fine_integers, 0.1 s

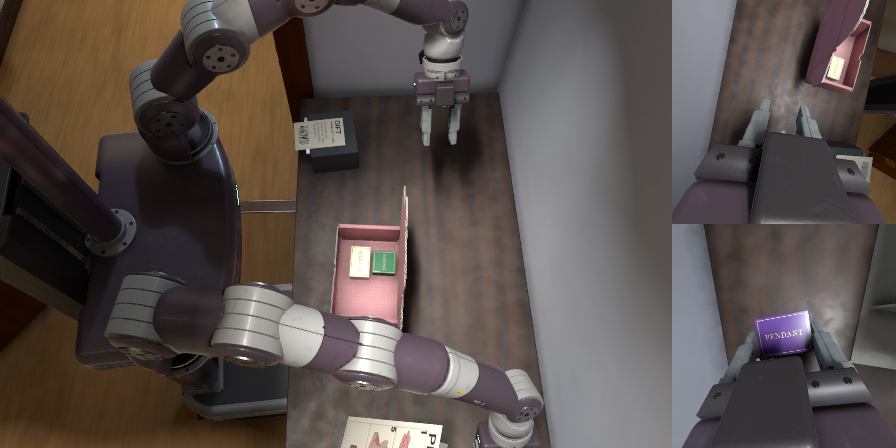R 575 -430 23, -2 -47 -88, -100 6 -1, 73. L 543 159 228, -4 -53 -85, -100 6 1, 40. Base. Camera 343 -425 1119, -2 43 -90, 99 -9 -6
57479,-43031,2300,18866,-20030,4841,7281,54286,15921,22811,18378,-19515,5226,4003,0,0,0

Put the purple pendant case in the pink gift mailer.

57550,-42572,3762,18871,-20033,4844,6306,54311,15919,22800,18376,-19509,5222,4004,16,2,1
